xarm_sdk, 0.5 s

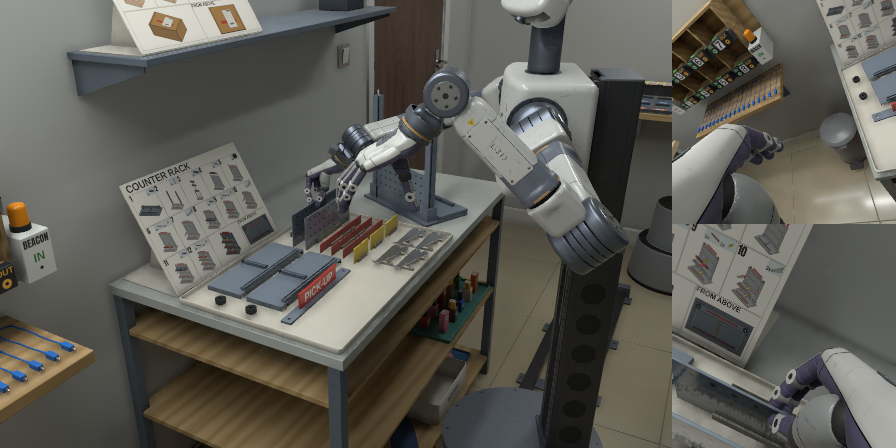R 625 -163 96, 9 25 -96, 94 -34 0, 0, tips 16 41 124, 24 54 125, 9 54 125, -10 41 58, -21 41 53. L 363 532 383, 0 0 -100, -100 0 0, 96, tips 15 12 123, 21 -106 124, 4 -106 125, -13 -107 122, -28 -104 102. Base. Camera 252 1544 791, 17 -90 -40, -98 -17 -2
right.set_servo_cartesian([625.0, -163.0, 95.6, -179.9, -15.3, 70.2])
right.set_gripper_position(0)
right.move_thumb(16.0, 41.5, 124.1)
right.move_index(24.4, 53.6, 124.9)
right.move_middle(9.1, 53.5, 125.1)
right.move_ring(-9.8, 40.6, 58.0)
right.move_little(-21.5, 40.5, 52.9)
left.set_servo_cartesian([363.0, 532.4, 382.8, -180.0, 0.0, -90.0])
left.set_gripper_position(850)
left.move_thumb(15.1, 12.0, 123.1)
left.move_index(21.1, -105.7, 124.2)
left.move_middle(4.0, -106.2, 125.3)
left.move_ring(-12.5, -106.9, 121.5)
left.move_little(-28.1, -104.4, 102.2)
base.move(0.0, 0.0, 0.0)

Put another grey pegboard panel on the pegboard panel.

right.set_servo_cartesian([625.1, -162.7, 133.2, -180.0, -15.3, 70.2])
right.move_thumb(18.6, 67.8, 110.9)
right.move_index(20.9, 41.0, 119.1)
right.move_middle(5.4, 40.1, 117.8)
right.move_ring(-10.1, 42.2, 56.2)
right.move_little(-21.3, 41.3, 51.5)
left.set_servo_cartesian([362.9, 532.5, 382.8, -180.0, 0.0, -90.1])
base.move(0.1, 0.2, 0.0)
